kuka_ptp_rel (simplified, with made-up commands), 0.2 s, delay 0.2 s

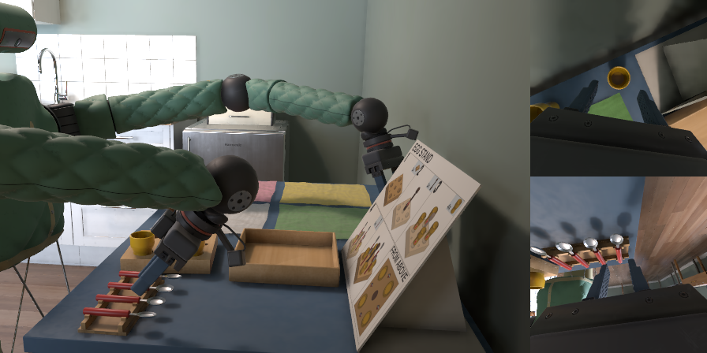R joints 112 56 -117 104 -56 111 35, 636 -372 83, -64 -10 -76, 20 -98 -4, 34. L joints 103 31 -105 72 99 -62 11, 1037 154 110, 36 -21 -91, -50 -87 0, 70. Torso joints 460. Base. Camera 975 -1058 419, -20 95 -22, 98 21 2

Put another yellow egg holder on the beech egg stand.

R: PTP_REL {A1 -0.18, A2 -0.15, A3 -0.30, A4 -0.53, A5 0.70, A6 0.34, A7 1.15}
L: PTP_REL {A1 -0.30, A2 -0.16, A3 0.06, A4 -0.31, A5 -0.12, A6 0.15, A7 -0.12}
